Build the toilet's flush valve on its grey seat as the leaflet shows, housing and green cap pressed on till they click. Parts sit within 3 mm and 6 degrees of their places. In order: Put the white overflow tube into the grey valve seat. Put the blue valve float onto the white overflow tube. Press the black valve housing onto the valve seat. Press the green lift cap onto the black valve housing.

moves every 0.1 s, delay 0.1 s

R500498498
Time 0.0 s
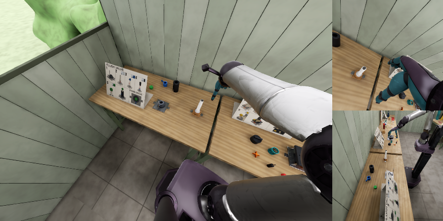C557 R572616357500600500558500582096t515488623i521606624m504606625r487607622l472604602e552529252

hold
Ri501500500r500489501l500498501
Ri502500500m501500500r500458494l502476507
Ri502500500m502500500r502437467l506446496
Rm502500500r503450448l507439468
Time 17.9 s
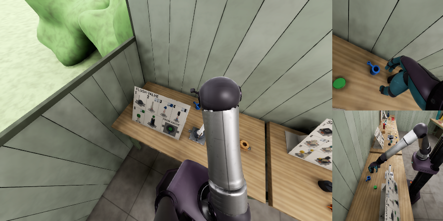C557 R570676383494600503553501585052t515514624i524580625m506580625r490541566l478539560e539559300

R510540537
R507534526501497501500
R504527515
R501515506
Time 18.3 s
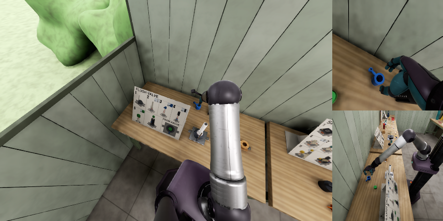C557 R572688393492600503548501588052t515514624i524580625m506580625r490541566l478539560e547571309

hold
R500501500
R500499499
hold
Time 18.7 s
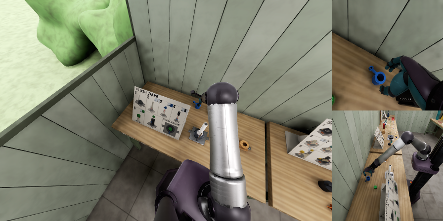C557 R573691394492600504548500588052t515514624i524580625m506580625r490541566l478539560e547573310

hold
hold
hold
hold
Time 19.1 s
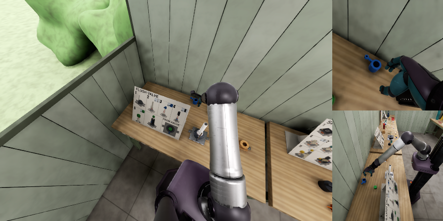C557 R573691394492600504548500588052t515514624i524580625m506580625r490541566l478539560e547573310

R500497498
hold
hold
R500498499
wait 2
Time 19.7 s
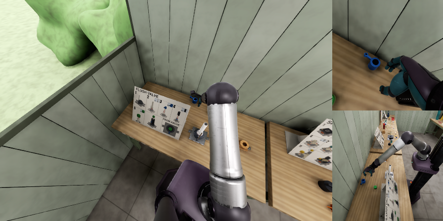C557 R572690394492600504548500588052t515514624i524580625m506580625r490541566l478539560e547573310

R498499508500502500500
R496499518501504501500
R494499525503506504500
R495500524505507508500
R497500519508506512500
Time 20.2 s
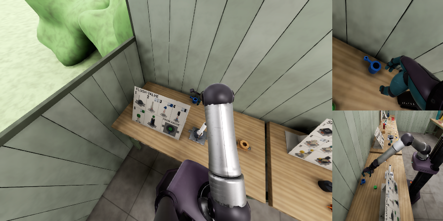C557 R571691400490599506552500586052t515514624i524580625m506580625r490541566l478539560e546577312

R499500514510505516500
R500499511512503517500
R500499510513503518500
R500499509513503517500
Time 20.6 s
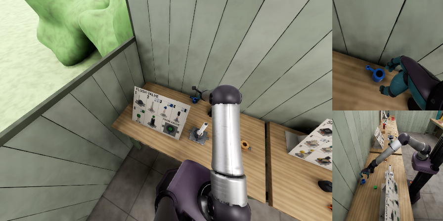C557 R570691406474595517556500583052t515514624i524580625m506580625r490541566l478539560e561578313

R500499508512503516500
R500498506510502513500
R500498504508501509500
R500498502505501506500
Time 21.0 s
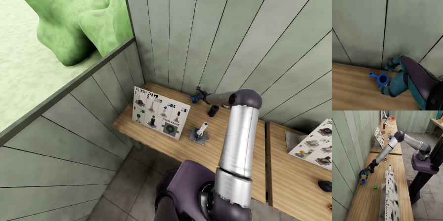C557 R569691409459586530559500581052t515514624i524580625m506580625r490541566l478539560e577583311

R500498500
hold
R500498499500500500500
hold
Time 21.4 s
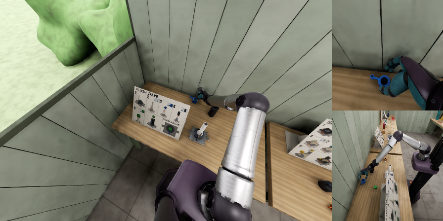C557 R569691410456584533560500580052t515514624i524580625m506580625r490541566l478539560e580584310

hold
hold
R500505498
R499512499
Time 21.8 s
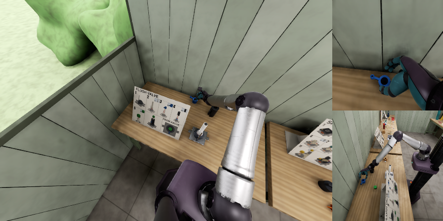C557 R569691410456584532560500580052t515514624i524580625m506580625r490541566l478539560e579584310

R498520499
R497522500
R497520500
R498516500
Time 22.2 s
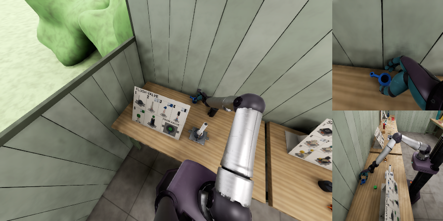C557 R568697410456584532559500580052t515514624i524580625m506580625r490541566l478539560e580588312

R499510500
hold
R500500499
Rt500505500i500495500m500495500
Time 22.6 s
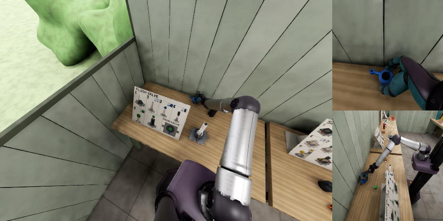C557 R567702411456584532559500580052t515514624i524580625m506580625r490541566l478539560e580592313

hold
Rt500505500i500495500m500495500
Rt500504500i500495500m500495500
Rt500504500i500495500m500495500
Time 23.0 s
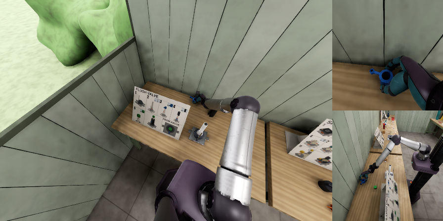C557 R567702411456584532559500580043t515518624i524576626m506575625r490541566l478539560e579592313

Rt500499500i500494500m500501500
Rt500504499i500499499m500499499
Rt501510498i499497499m500496499r500500498l501501498
Rt501515498i499496499m500494499r500500497
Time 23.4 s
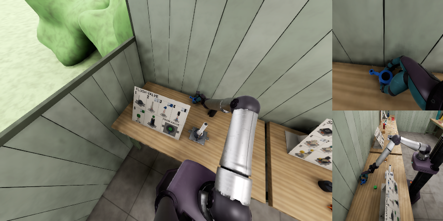C557 R567702411456584532559500580040t515518625i524572626m506574625r490541566l478539560e579592313

Rt501510498m500495499l501500497
R500496499t501510499i499494499r500500497l501500497
R500489499m500494499r500500497
R500482499t501510498r500500497l500500498
